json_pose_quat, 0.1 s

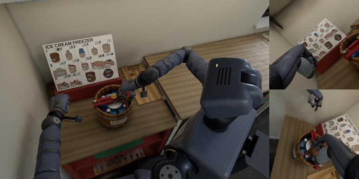R 454 -31 289, 1 1 -100, 86 51 1, 22, tips 15 29 124, 25 66 125, 6 65 125, -10 43 56, -22 42 51. L 653 198 296, 35 -35 -87, -62 60 -50, 0, tips 21 -44 80, 18 -48 124, 6 -44 74, -10 -40 67, -22 -39 60. Base. Camera 101 396 1063, 36 -51 -78, -76 -64 6
{"right": {"position": [0.454, -0.031, 0.289], "rotation": [0.000, 0.495, 0.869, 0.005], "gripper": 0.022, "thumb": [0.015, 0.029, 0.124], "index": [0.025, 0.066, 0.125], "middle": [0.006, 0.065, 0.125], "ring": [-0.010, 0.043, 0.056], "little": [-0.022, 0.042, 0.051]}, "left": {"position": [0.653, 0.198, 0.296], "rotation": [0.098, -0.376, 0.890, -0.237], "gripper": 0.000, "thumb": [0.021, -0.044, 0.080], "index": [0.018, -0.048, 0.124], "middle": [0.006, -0.044, 0.074], "ring": [-0.010, -0.040, 0.067], "little": [-0.022, -0.039, 0.060]}, "base": [0.000, 0.000, 0.000]}

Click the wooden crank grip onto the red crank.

{"right": {"position": [0.454, -0.031, 0.288], "rotation": [0.000, 0.495, 0.869, 0.003], "gripper": 0.027, "thumb": [0.015, 0.025, 0.124], "index": [0.025, 0.069, 0.125], "middle": [0.006, 0.068, 0.125], "little": [-0.021, 0.042, 0.051]}, "left": {"position": [0.652, 0.198, 0.296], "thumb": [0.022, -0.045, 0.081], "index": [0.017, -0.048, 0.124], "middle": [0.006, -0.043, 0.075], "ring": [-0.010, -0.040, 0.066], "little": [-0.022, -0.039, 0.061]}}
